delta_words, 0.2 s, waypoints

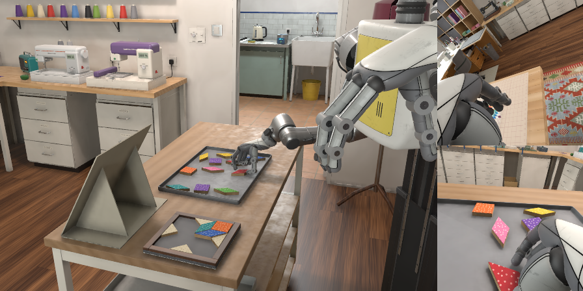R 83 634 1440, -30 88 -36, -76 0 65, 27, tips 15 21 122, 17 80 123, 7 47 80, -11 43 72. L 179 170 441, 0 100 0, 99 0 14, 104, tips 9 10 133, 25 -112 135, 7 -113 135, -11 -113 131. Base. Camera 651, 0 35 94, 100 0 0

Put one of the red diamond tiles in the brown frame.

R down 2 tipaway 0 close 1t500500500i500500500m499500500r500500500 L right 0 tipaway 0 B500500500
